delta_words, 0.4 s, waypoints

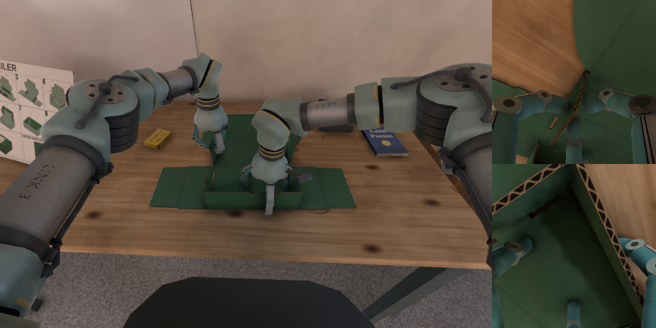R 58 511 404, 0 100 1, -87 0 -49, 111, tips 0 -63 146, 52 30 147, -60 33 145. L -99 481 560, 0 100 -1, 51 0 86, 19, tips 0 19 133, 14 -8 133, -14 -8 133. Base. Head 2 45. Camera 527, 0 70 71, 100 0 0

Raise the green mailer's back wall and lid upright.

R right 2 down 17 near 4 tipnear 3 close 14t500503501i500500500m505498502 L down 1 away 2 tipaway 0 close 16t500492499i492505499m508505499 B500500500 E500500
